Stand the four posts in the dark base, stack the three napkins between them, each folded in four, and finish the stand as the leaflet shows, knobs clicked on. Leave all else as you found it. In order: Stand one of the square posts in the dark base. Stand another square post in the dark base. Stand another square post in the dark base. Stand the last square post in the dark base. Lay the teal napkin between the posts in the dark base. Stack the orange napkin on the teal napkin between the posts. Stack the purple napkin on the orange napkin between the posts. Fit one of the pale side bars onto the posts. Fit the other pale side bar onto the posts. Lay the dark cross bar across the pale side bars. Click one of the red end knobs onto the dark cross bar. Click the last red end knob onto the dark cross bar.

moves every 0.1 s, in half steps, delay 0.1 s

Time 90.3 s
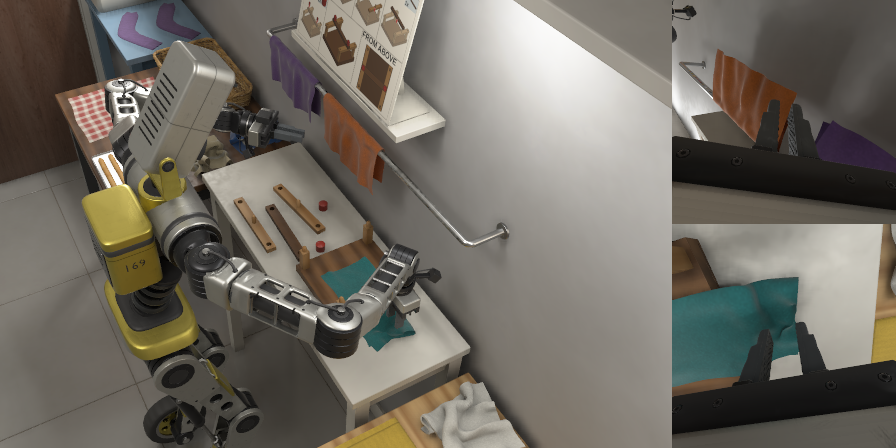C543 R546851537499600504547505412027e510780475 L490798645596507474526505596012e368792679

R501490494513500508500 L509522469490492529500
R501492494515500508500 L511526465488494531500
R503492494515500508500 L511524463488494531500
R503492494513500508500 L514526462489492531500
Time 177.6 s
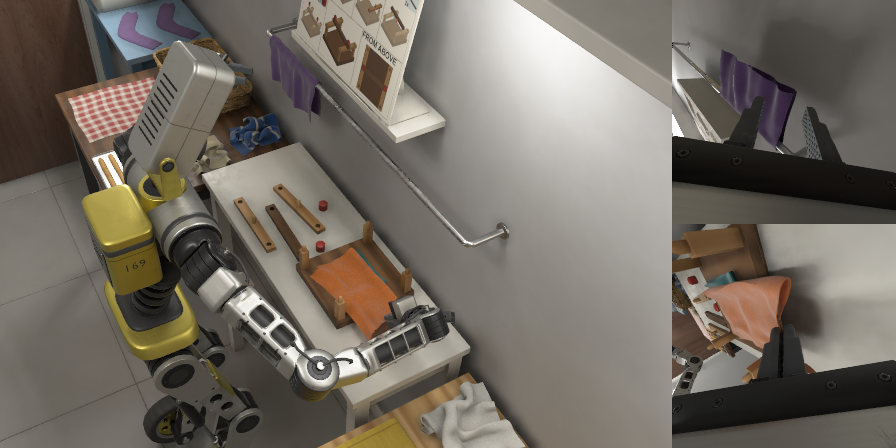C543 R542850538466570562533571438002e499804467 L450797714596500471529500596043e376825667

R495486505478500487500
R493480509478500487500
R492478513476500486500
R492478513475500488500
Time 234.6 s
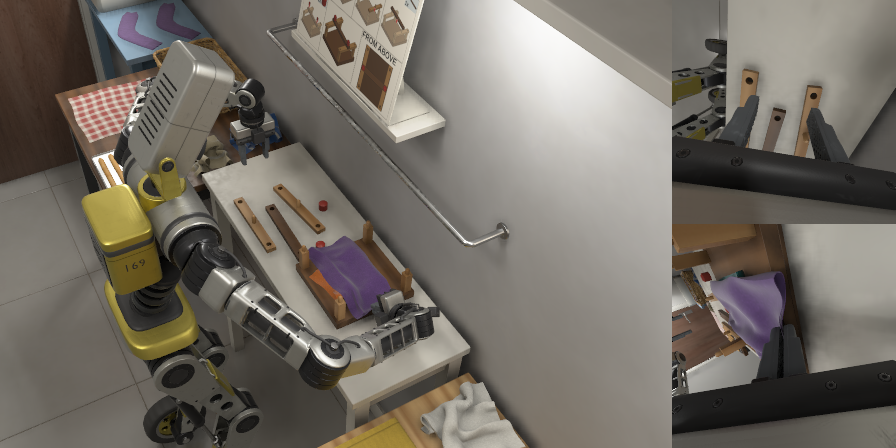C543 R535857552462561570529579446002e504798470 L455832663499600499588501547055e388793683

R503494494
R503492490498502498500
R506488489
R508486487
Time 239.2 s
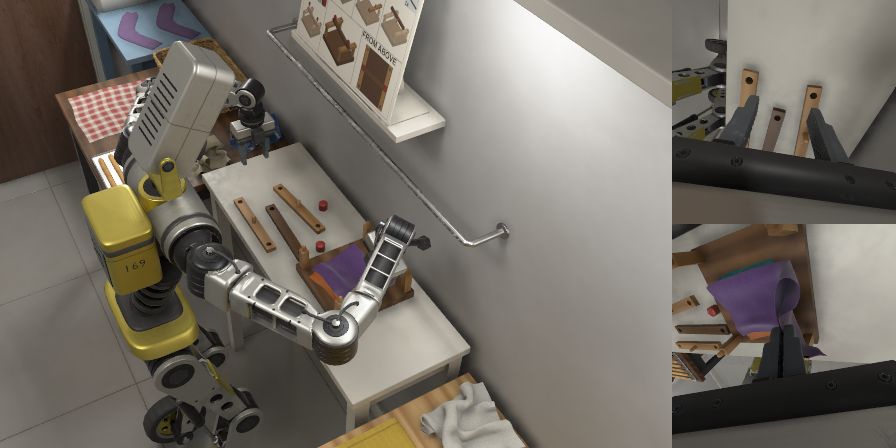C543 R533828555484595528545532417002e510783475 L455831663499600500588501547055e388793683

R484492526474500486500
R484494528476500486500
R484496528476500486500
R484498528474500486500
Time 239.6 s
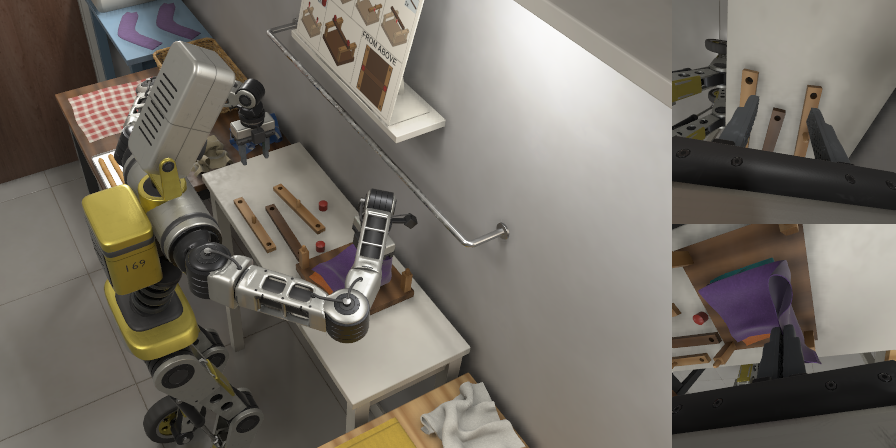C543 R529826561494599509547511412002e515780486 L455832663499600500588501547055e388793683

R484500528474500486500
R484504528476500486500
R484508530476500486500
R483510532476500486500e506476574
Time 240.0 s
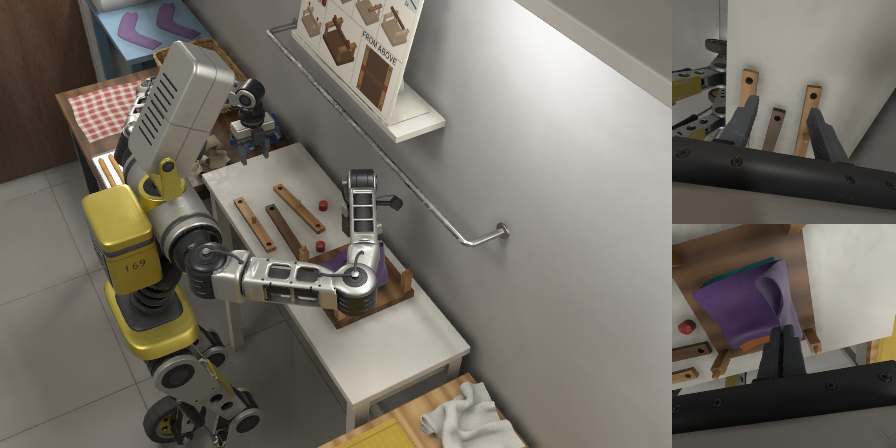C543 R526826567505599490547489412002e519777500 L455832663499600499588501547055e388793683

R482512530476500486500e501468577
R484512530476500486500e497470578
R484514528476500486500e490468581
R484516526476500486500e484470581
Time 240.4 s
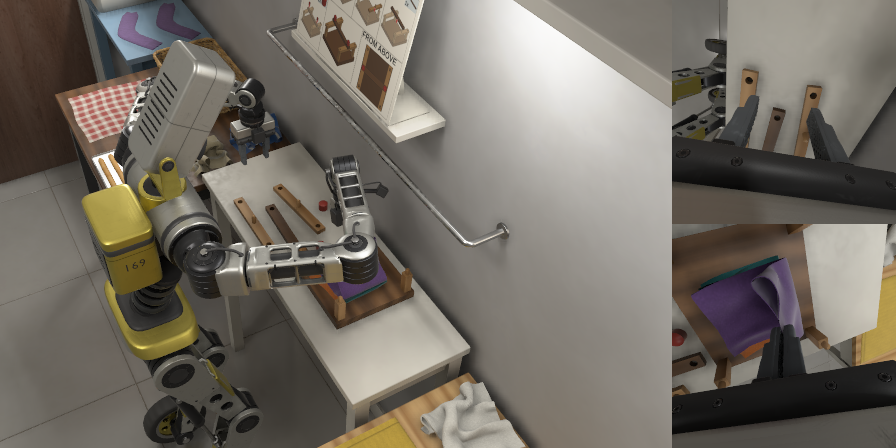C543 R522828573514595471545468416002e520772517 L455831663499600500588501547055e388793683

R486514524476500486500e481478578
R489514521476500486500e477482575
R489514519479500489500e476486565
R489516519485498492500e476486555
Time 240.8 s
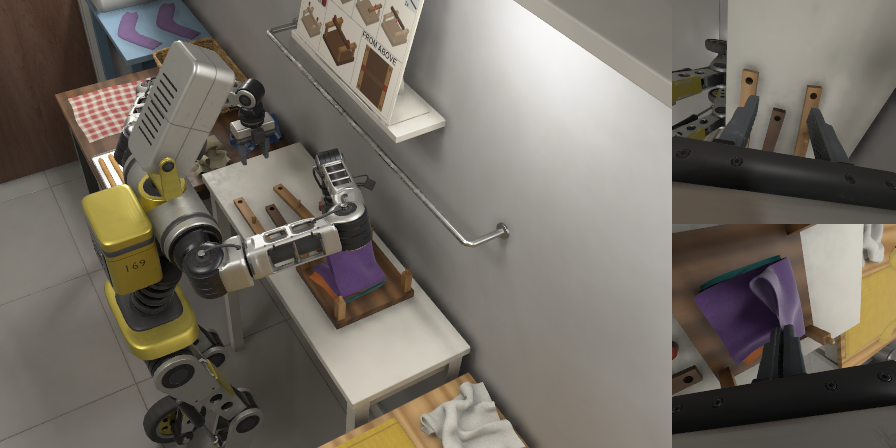C543 R519832579524586454540448424002e516766535 L455832663499600500588501547055e388793683

R490516517489500494500e477490547
R490516515491500495500e480498542
R492518515491500495500
R492520515491500495500
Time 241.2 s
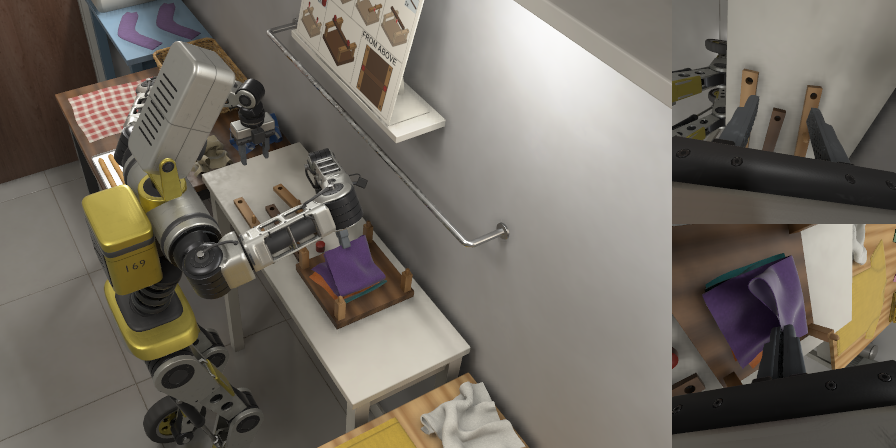C543 R517835582528579446537439430002e511765546 L455832663499600499588501547055e388793683

R492520513491500495500
R495520509491500495500
R495520507491498495500
R495516507491498495500
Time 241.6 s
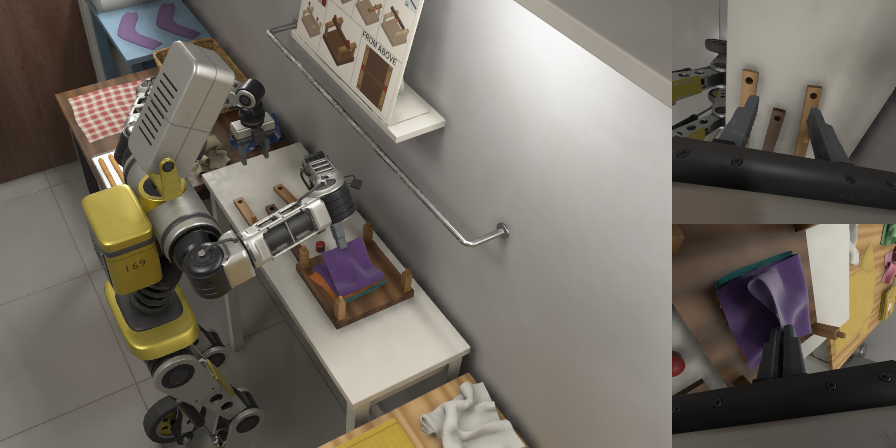C543 R515839585531574440534433435002e508769553 L455832663499600499588501547055e388793683

R497512506493500495500
R500510502
R500506500498500500500
hold
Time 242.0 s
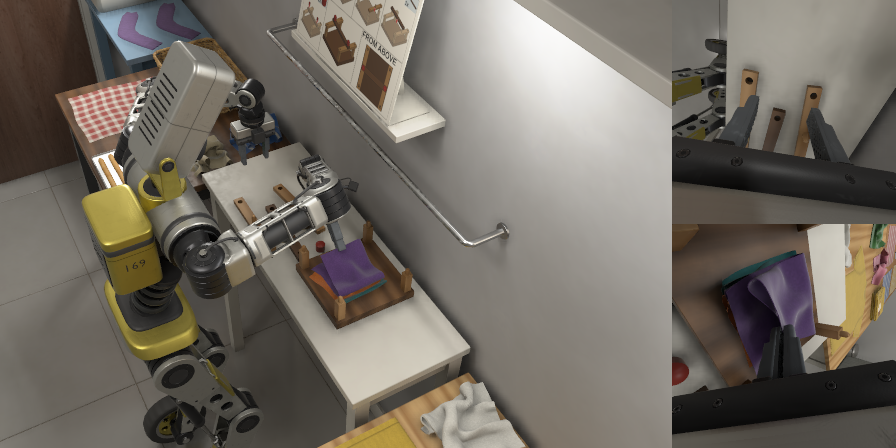C543 R515842586534570437533428439002e505772557 L455832663499600499588501547055e388793683

hold
hold
R498504502
R497506504
R497510504498500498500
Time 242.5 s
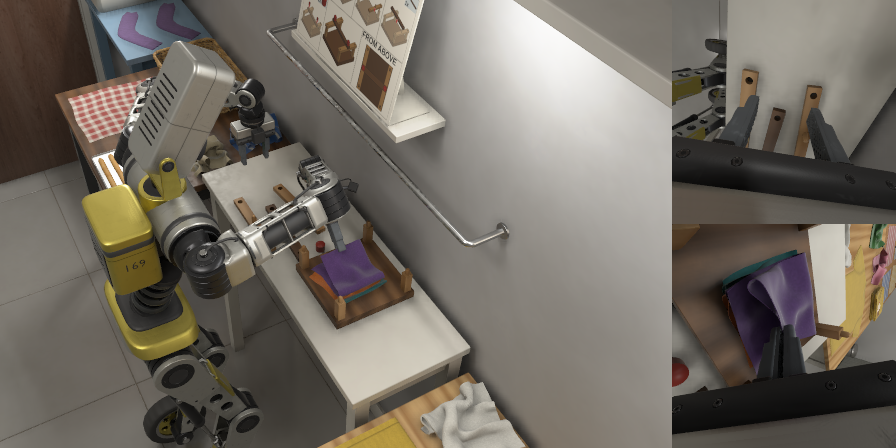C543 R515843586534569436533428439002e505772557 L455832663499600499588501547055e388793683

R495512505
R495514505
R495514505
R495514505498498500500
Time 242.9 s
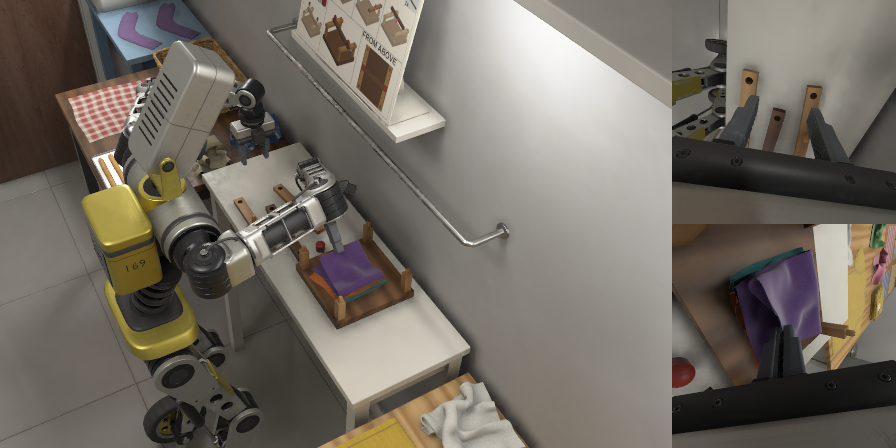C543 R514845587534568436532427439002e504775559 L455832663499600499588501547055e388793683

R495512505
R497510504498500498500
R499508504
R498506502
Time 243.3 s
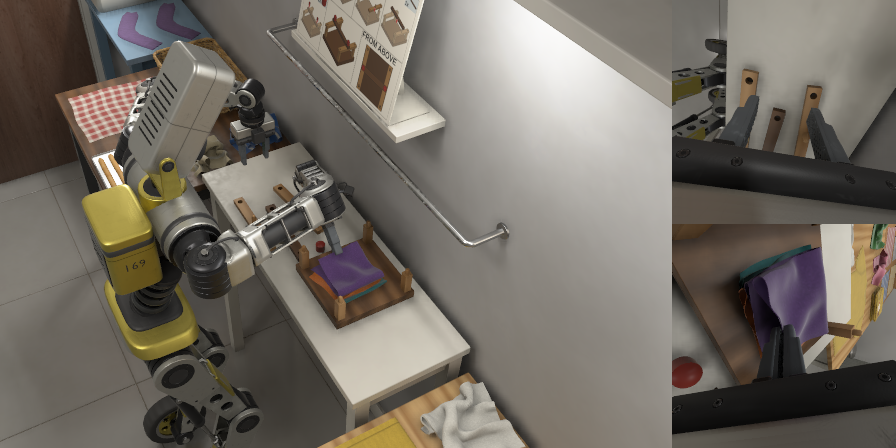C543 R513848588535568435532426440002e502777561 L455832663499600499588501547055e388793683

R498504502498500500500
hold
R500502500
hold
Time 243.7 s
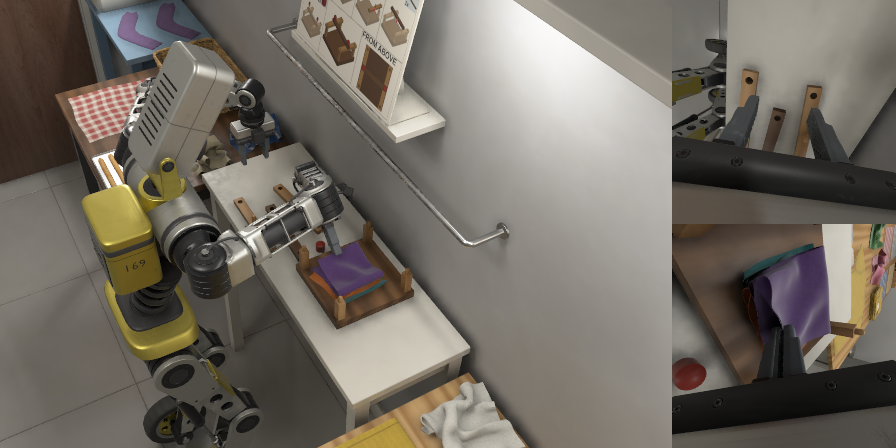C543 R513849589535567434531426441002e502778562 L455832663499600499588501547055e388793683

hold
R500500502
R497502504
hold
R498502502
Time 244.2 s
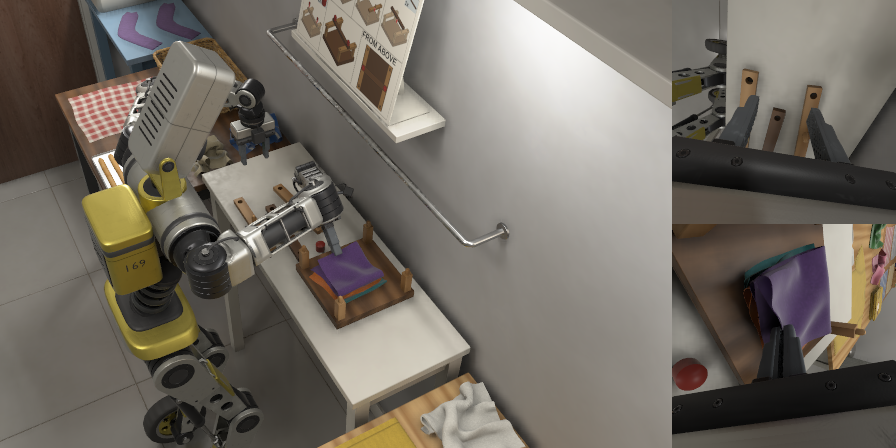C543 R512849589535567434531426441002e501778562 L455832663499600499588501547055e388793683

R498502502
hold
hold
hold
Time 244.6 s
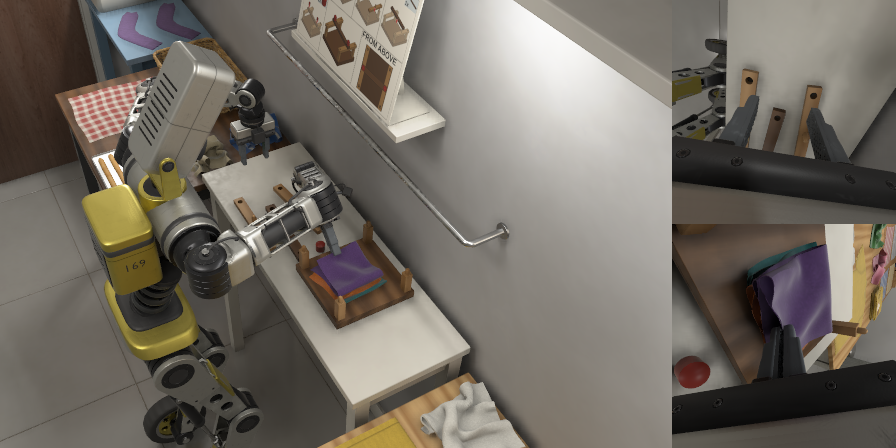C543 R512850589535567434531426441002e501779563 L455832663499600499588501547055e388793683

R500500500500500500512
hold
hold
hold
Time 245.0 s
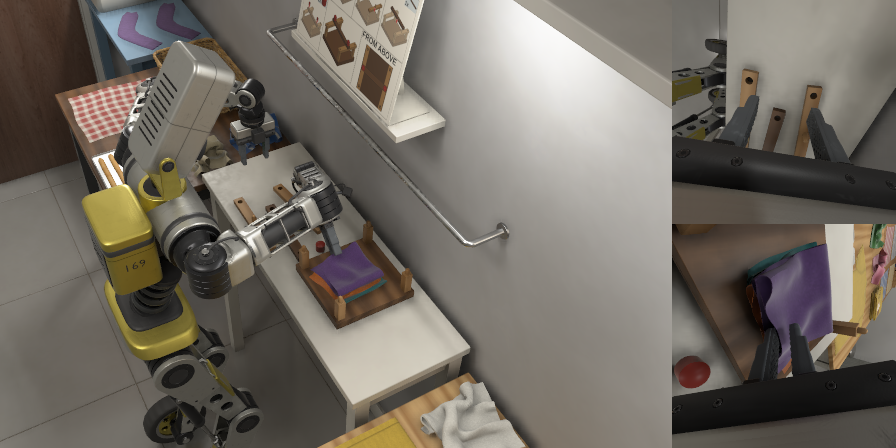C543 R512850589535567434531426441014e501779563 L455832663499600499588501547055e388793683

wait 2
R500500502
R499498504
R497498508
R494496511
R492496513
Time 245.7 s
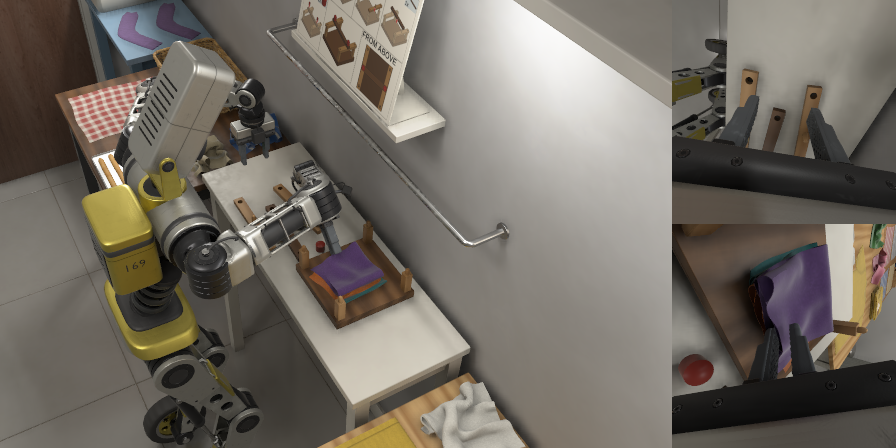C543 R512849591535567434531426441014e500779563 L455832663499600499588501547055e388793683

R490494515
R489490519
R489486523
R489482523
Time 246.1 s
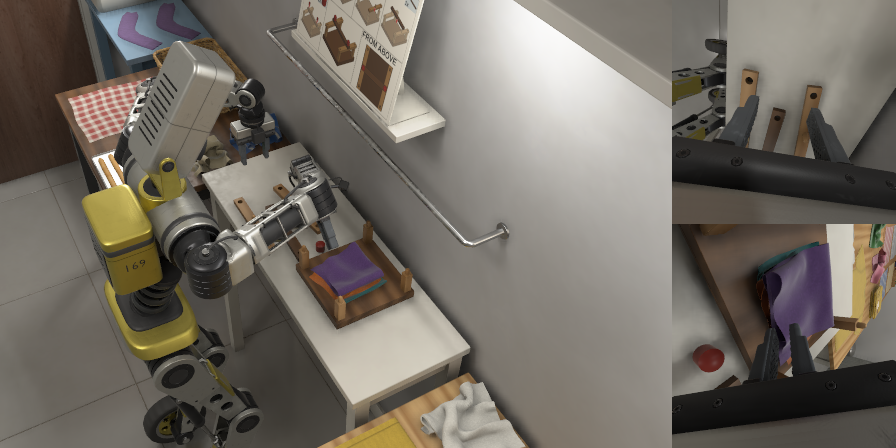C543 R509848594535567434531425441014e498779566 L455832663499600499588501547055e388793683

R489478519
R490472511
R491470505
R494472501
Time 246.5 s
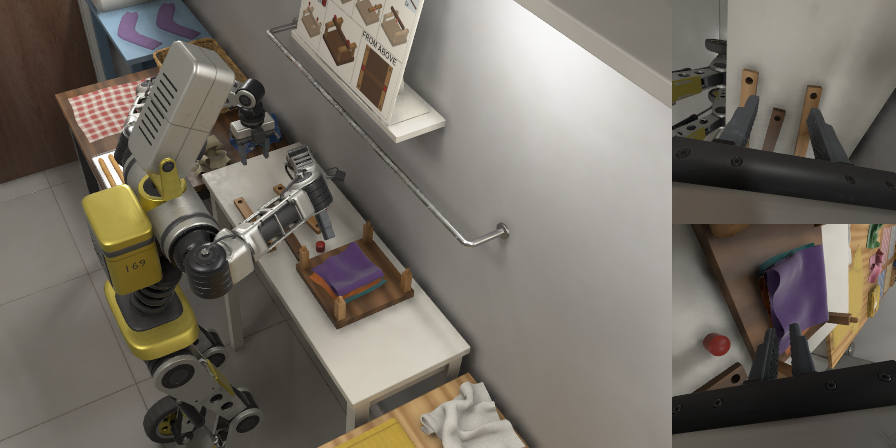C543 R507842598535567434531426441014e495777568 L455832663499600499588501547055e388793683

R496478499
R498488498
hold
hold
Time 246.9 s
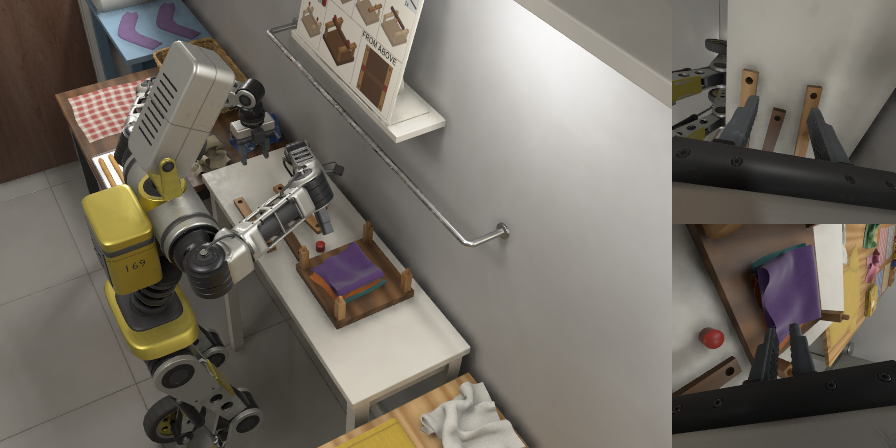C543 R506838598535567434531426441014e496774568 L455832663499600499588501547055e388793683

hold
R495496503501494504530 L500500502
R489490506503488507500 L499500506
R484484510505482511500 L499498508
R480484513504478515500 L499498510
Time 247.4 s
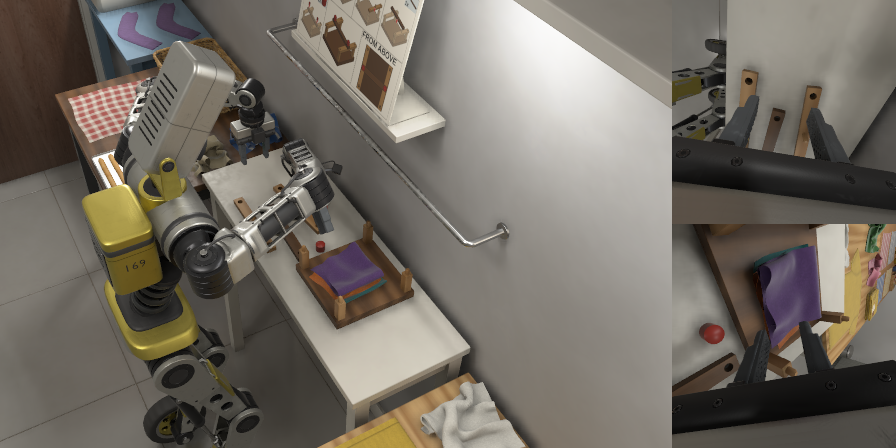C543 R505837598536568437536427442044e496773567 L455832663499600499588501547055e388793683

R477482517504474517500 L498498514
R473482520506470517500 L498498514
R471484520505468519500e499472496 L498498514
R471488520505468519500e494466497 L498498514
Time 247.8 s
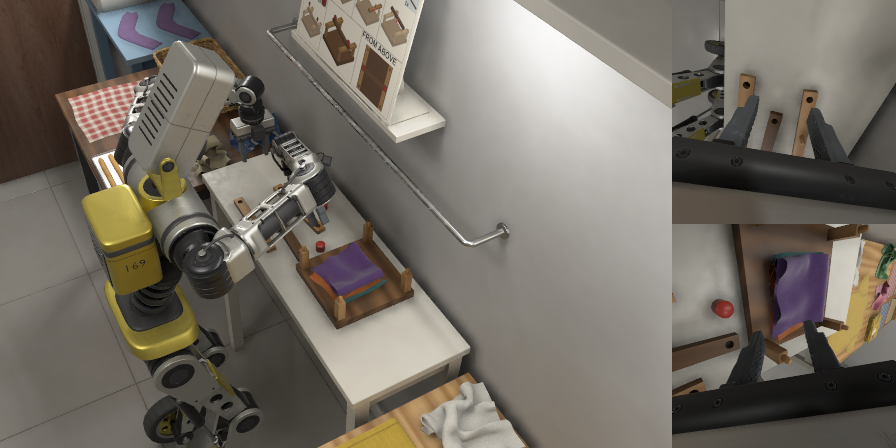C543 R500834602539575447555434448044e497768566 L455831666499600499588501547055e387793683

R469492522505470519500e494472497 L496498516
R467496521505470519500 L496498516
R467500521505470519500 L498498514
R467502521505468519500 L498498514
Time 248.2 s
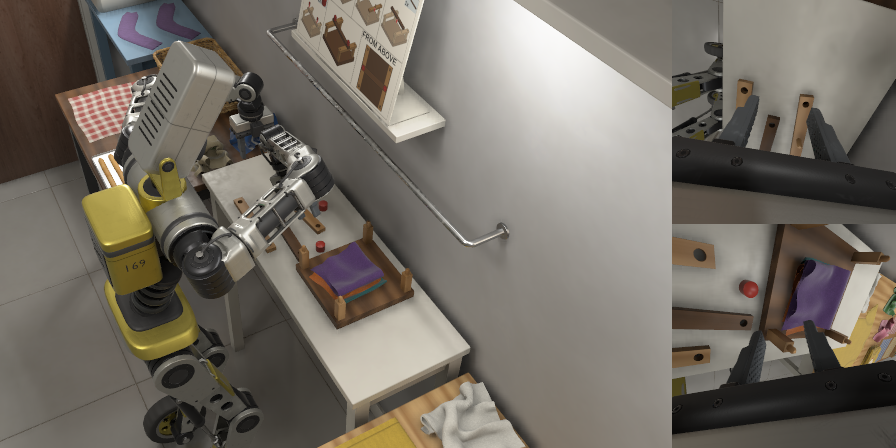C543 R493832607539583460574446461044e496763565 L454831669499600499588501547055e386792683

R464504523505468519500 L498498514
R462506525505470519500 L498498514
R462508525505470519500 L498498514
R460510525505468519500 L498498516
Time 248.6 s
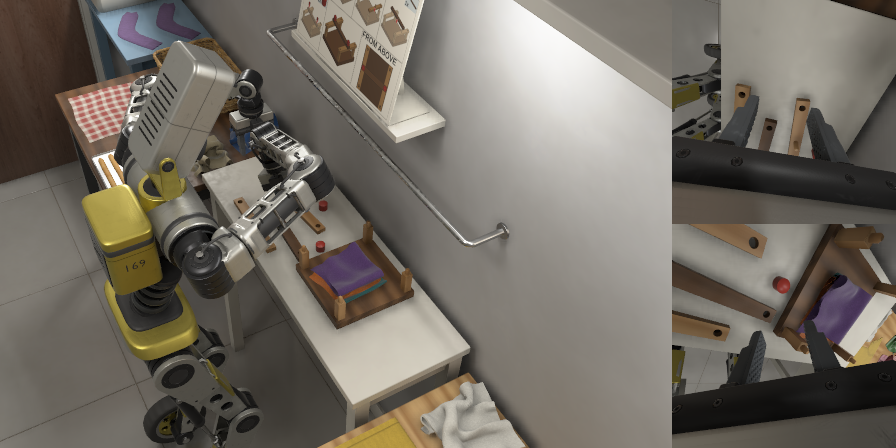C543 R486832612535589472588458479044e496763565 L454830672499600499588501547055e385791683

R460514525505468519500 L498498516500500498500
R460514525505470519500e506526501 L498498514
R458516524505470519500 L496498514
R458518526505470521500 L498498514
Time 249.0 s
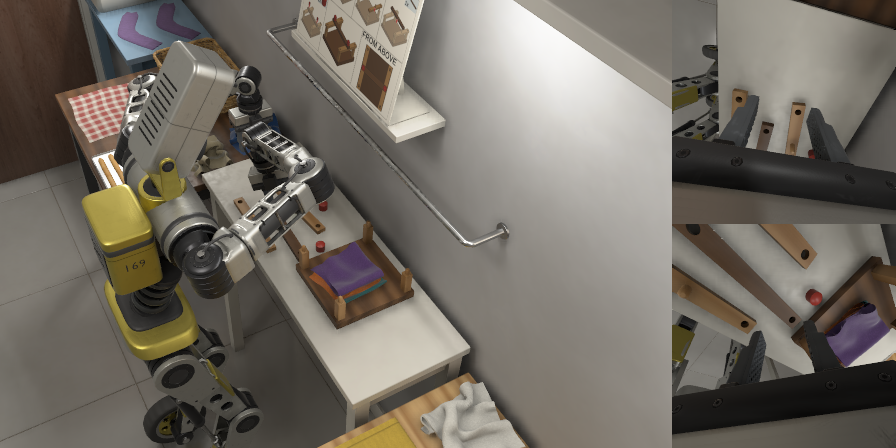C543 R477835617527595483596472500044e497766565 L453830675500600499588500547055e383791683

R456522528507468519500 L498500514
R454524526507468519500 L498498514
R454526526505470519500 L498498514
R454528528505470519500 L498498514
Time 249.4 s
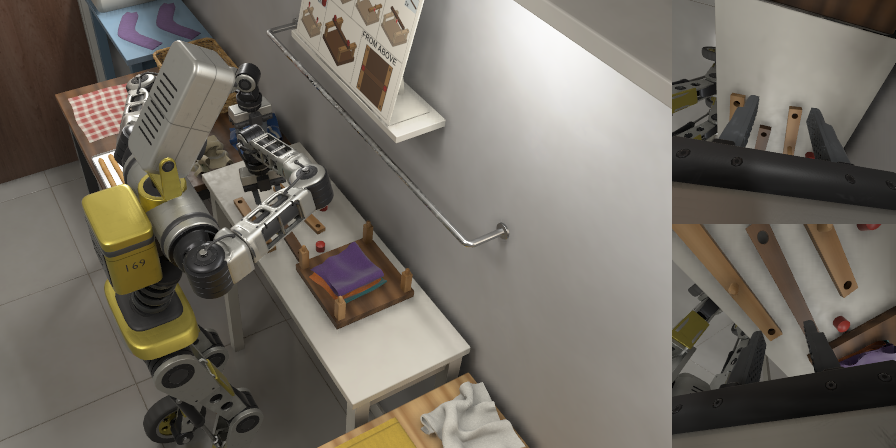C543 R467840623516598493597486522044e496772567 L453830678500600499588500547055e383790683

R456528526506472517500 L496498514
R460526523506476515500 L496498512
R469522518504480513500 L499500508
R478516511503486510500 L501500506
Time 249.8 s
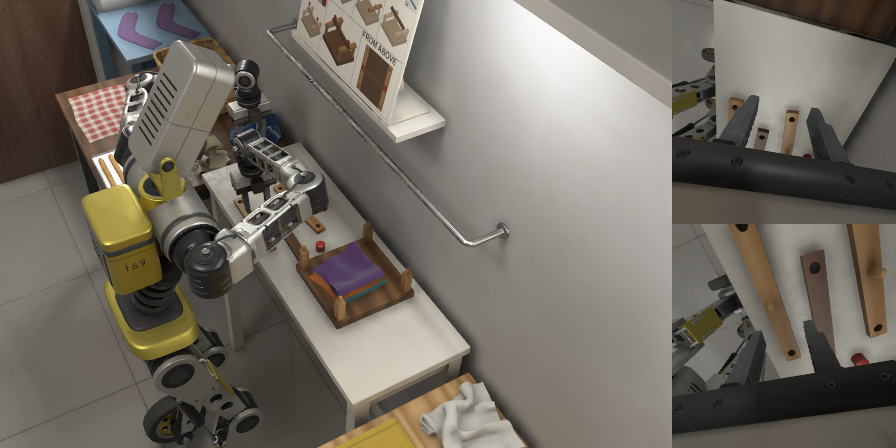C543 R458846628504600499591497541044e494778569 L452829681500600499588500547055e382790683

R489508506501492504500
hold
hold
hold
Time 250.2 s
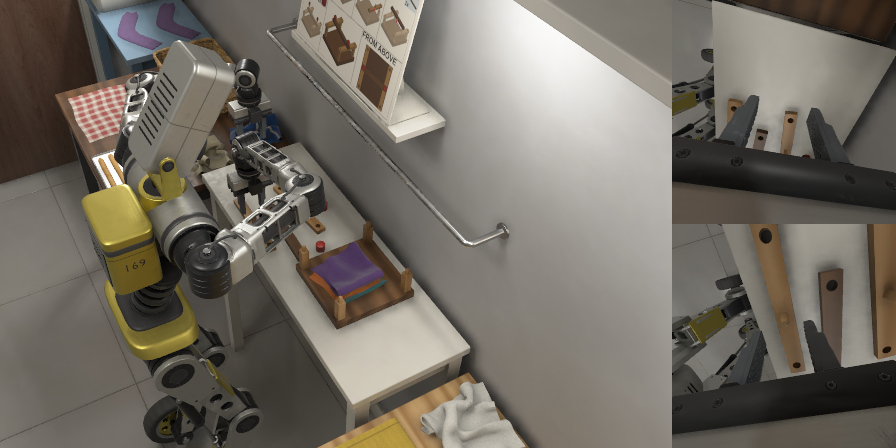C543 R455848630500600500588500548044e493780570 L452829682500600499588500547055e382790683

R500506500 L500500500
R500512500
R500518500
R500524498
R500528498
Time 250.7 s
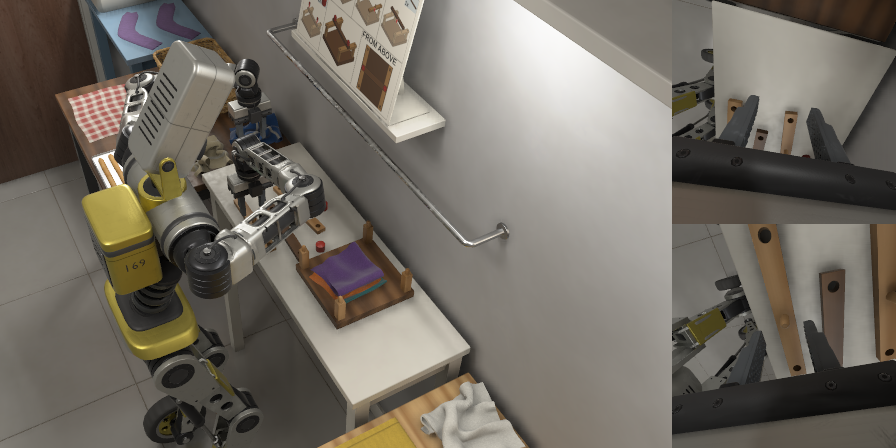C543 R455850630500600500588500548044e493781570 L452829682500600499588500547055e382790683

R500530500
R500532500500502500500
R502532500
R502530500
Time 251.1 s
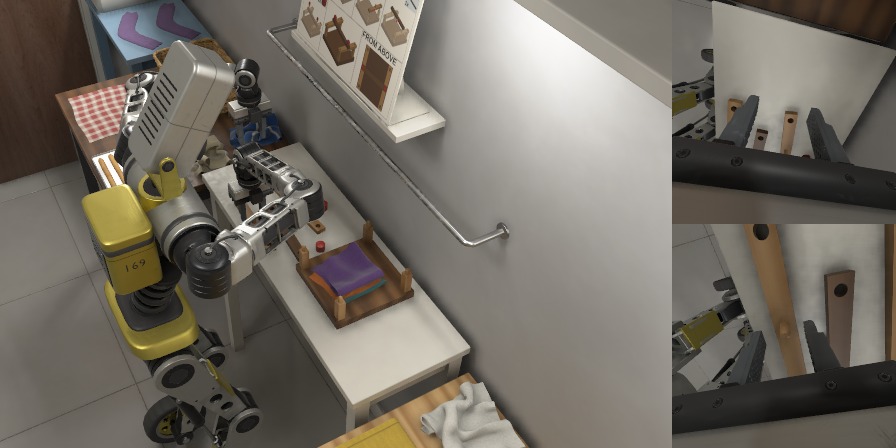C543 R455857630500600500588500547044e492785571 L452829682500600499588500547055e382790683

R500526500
R500520498
R500514500
hold
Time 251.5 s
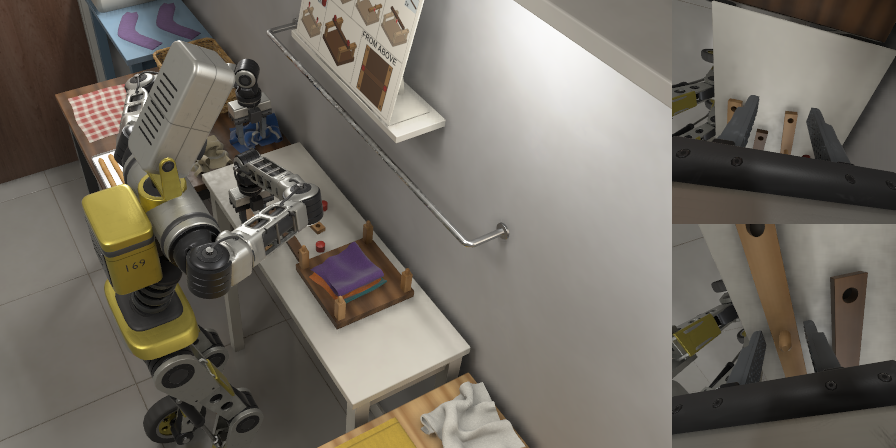C543 R455862630500600500588500547044e492788571 L452829682500600499588500547055e382790683

R500502500
hold
hold
R500500500500500500460
R500500500500500500460
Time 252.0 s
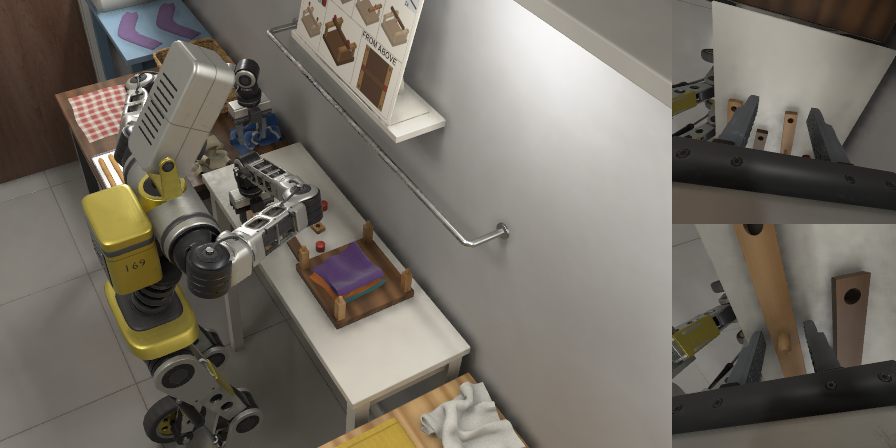C543 R455863630500600500588500547044e491788571 L452829682500600499588500547055e382790683

R500500500500500502473
hold
R500500500500500500500
R500500500
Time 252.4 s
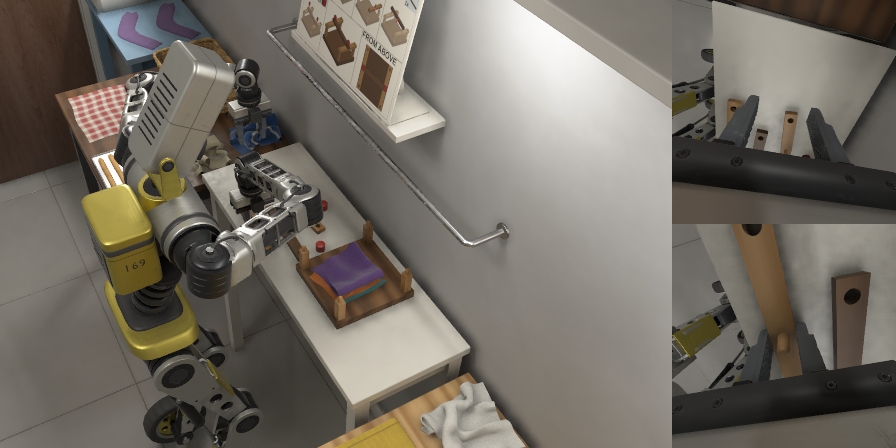C543 R455863630499600500588501547027e492789571 L452829682500600499588500547055e382790683

hold
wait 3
R500494500 L500500500500500500489
R500488500
R500482500
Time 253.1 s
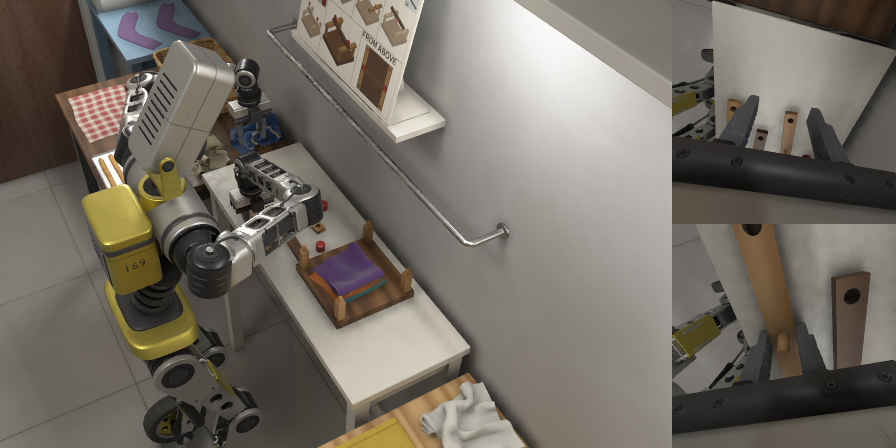C543 R455863630500600500588500547027e492788571 L452829682500600499588500547055e382790683

R502476500
R502466500
R502460500
R507452495500506500500 L500500498
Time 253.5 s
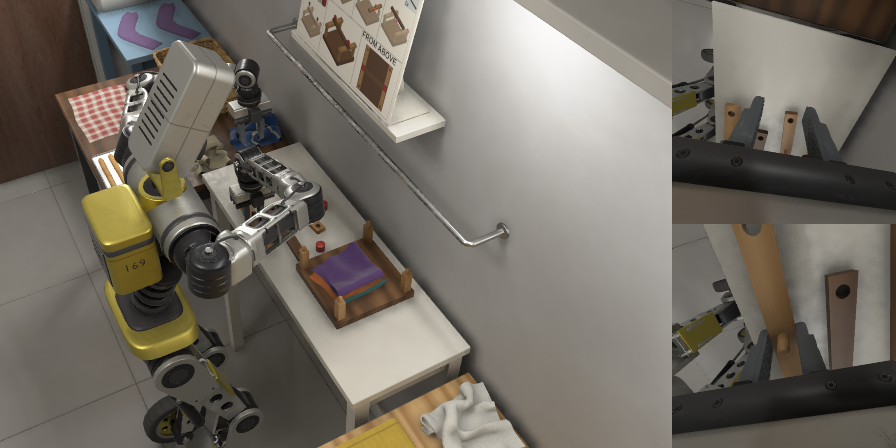C543 R455857630500600500588500547027e493785570 L452829682500600499588500547044e382790683

R516444486500514500500 L502500498
R530436474500518500500
R540434463500518500500 L502500498
R544442458500518500500
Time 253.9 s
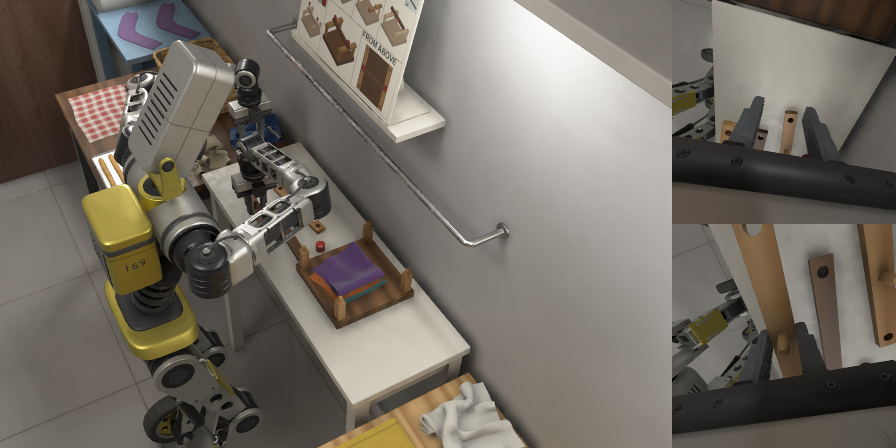C543 R459846627500600500592500539027e497779567 L453829682500600499588500547044e382790683

R547452456498518500500 L503500496
R547468456498522500500
R549482457498528500500 L502500498
R549490457500532500500 L504500499
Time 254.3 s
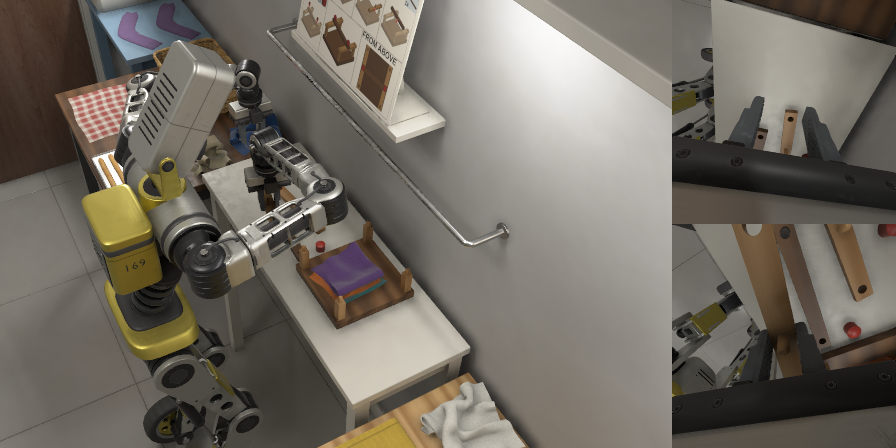C543 R469835618500600500597500525027e506772556 L453829681500600499588500547044e383790683

R551490455500534500500 L505500497
R552490451500534500500 L507500493500498500500
R554492449498532500500 L510502489
R556492447498532500500 L519504481500496500500
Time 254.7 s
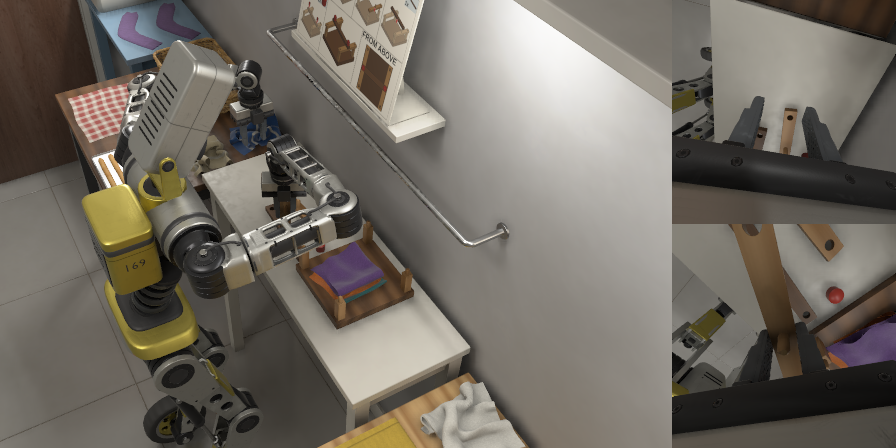C543 R480833607500600501600500500027e513770543 L454829680500600499588500548044e384791683

R558492448500534500500 L530508472500494500500
R558494446500534500500 L540512461502494500500
R558496446500534500500 L547516454500494500500
R558496446498534500500 L552518451500494500500
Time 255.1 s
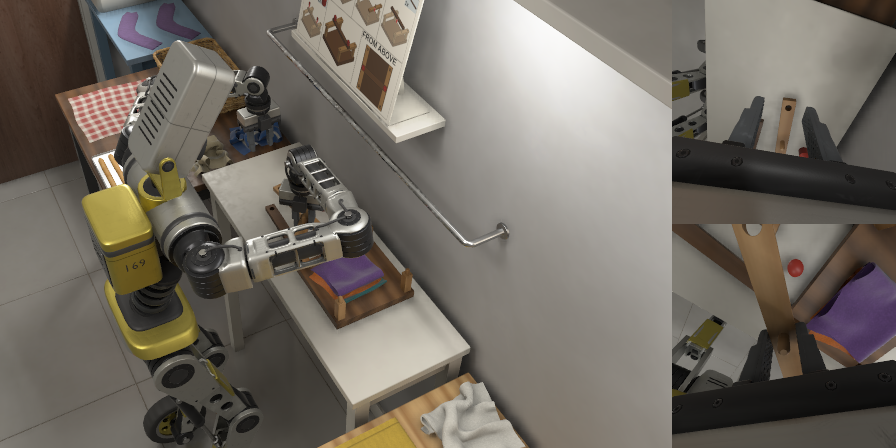C543 R492831596500600501597500475027e518769528 L460831674500600500586500551044e391793683

R560496446498532500500 L552518449
R559496444500532500500 L550520449500496500500
R559498444500534500500 L545520452500494500500e552504491
R558500446498534500500e497496439 L538518459500494500500e541492494
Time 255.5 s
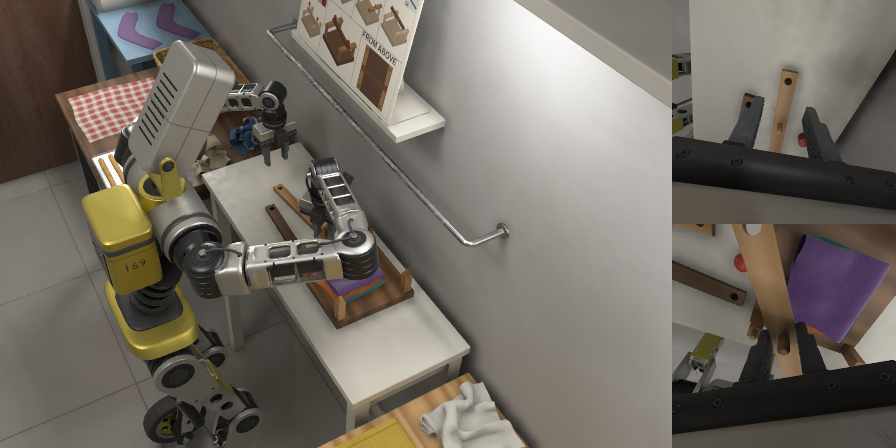C543 R505830584500600500588500452027e520769513 L471835663500600500584500554044e404798681

R558500448498532500500 L531518466500496500500e538498491
R563500444500532500500 L527520469500498500500e530508490
R568504437500532500500 L522518471
R570506437500530498500 L520518475
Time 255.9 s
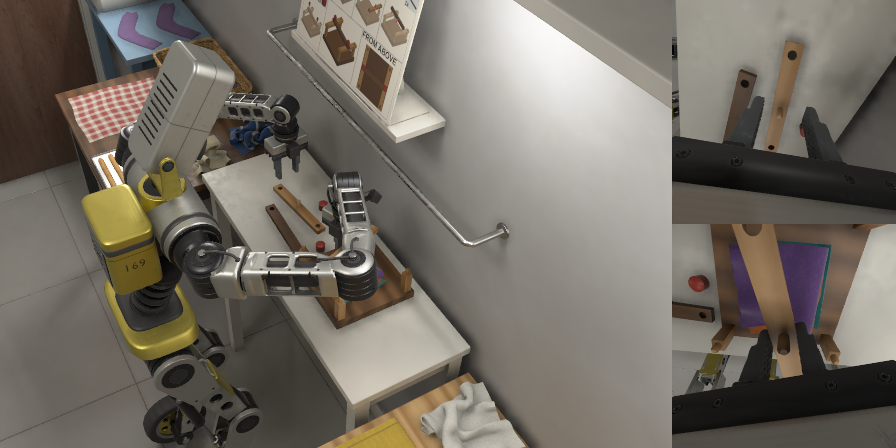C543 R518830571500600500573500431027e518770499 L478839655499600500582501557044e412798679

R565508441500530498500 L520520477500498500500
R551510453500530500500 L517522478
R537512467498528500500 L515520478
R519514482498520500500 L512518484
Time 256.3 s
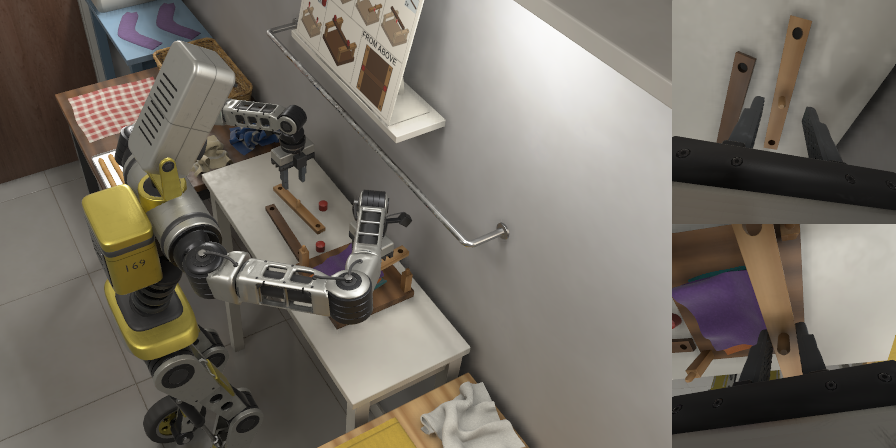C543 R532832559500600501555500416027e516772488 L483843650499600500582501558044e417801677

R505514495 L510518485
R500512500 L507514491500498498500
R500510500 L505510495
R500506500
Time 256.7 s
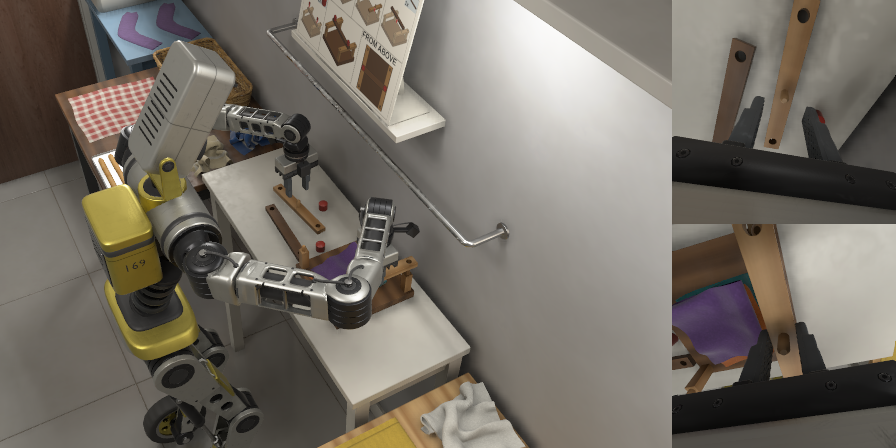C543 R534835556500600500547500412027e515773487 L485847647500600500581500558044e420803675

L500502498
hold
hold
R500502502
R499506504502502500500
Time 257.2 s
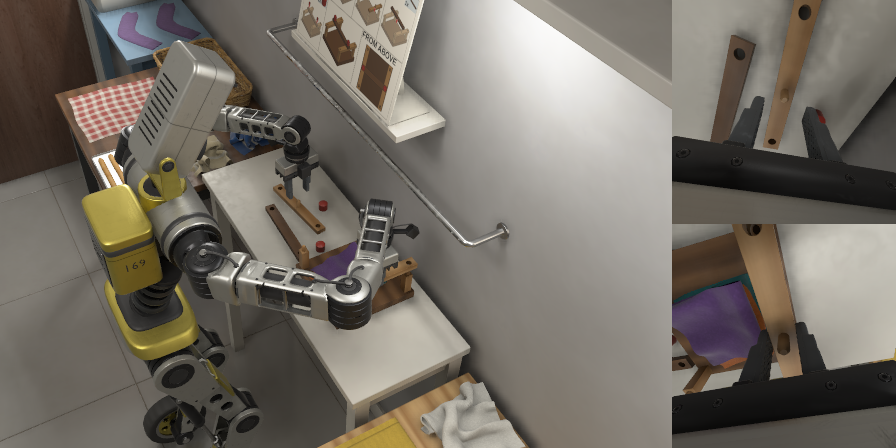C543 R534836556500600500547500412027e515773487 L485848646500600500581500558044e420803675

R497510504
R498510500
R500510500
R500512500
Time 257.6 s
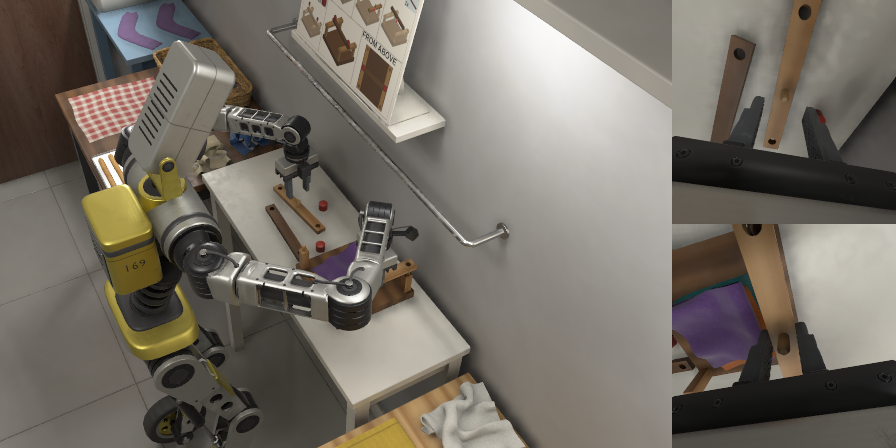C543 R534838557500600500547500412027e516774487 L485848646500600500581500558044e420803675

R500512500
R500510500
R500510500
R500510500
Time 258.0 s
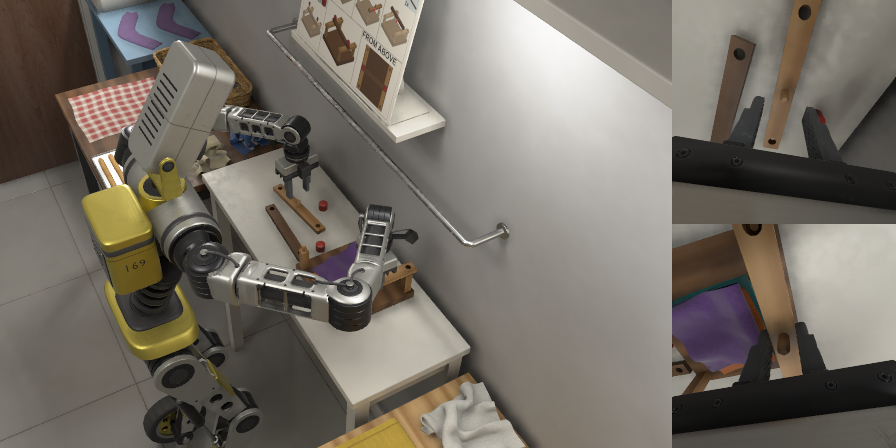C543 R534841557500600500547500412027e516775487 L485848646500600500581500558044e420803675

R500508500
R500508500
R500506500
R500506500
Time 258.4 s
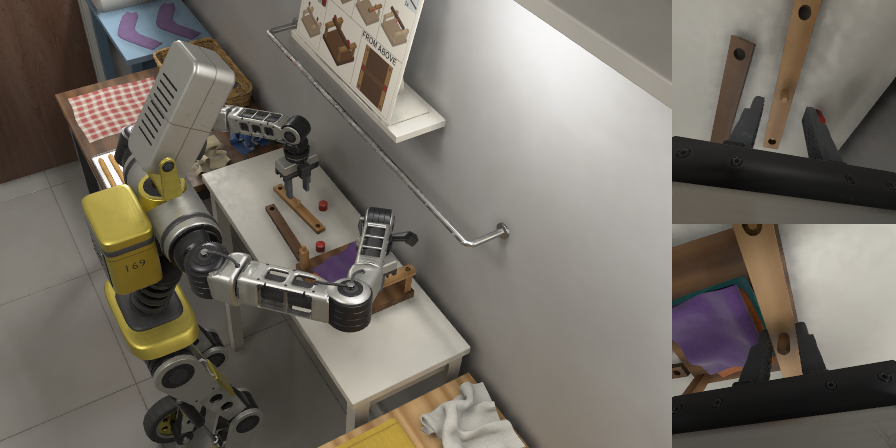C543 R534842557500600500547500411027e516776488 L485848646500600500581500558044e420803675

R500508500
hold
R500510500
hold
R500500500
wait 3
